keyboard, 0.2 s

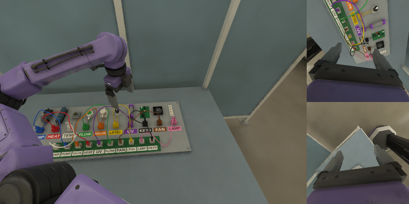R 455 396 107, 0 100 0, -45 0 -90, 94. L -126 399 397, 0 100 0, 45 0 89, 94. Base. Camera 694, 0 73 68, 100 0 0

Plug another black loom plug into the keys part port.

esc
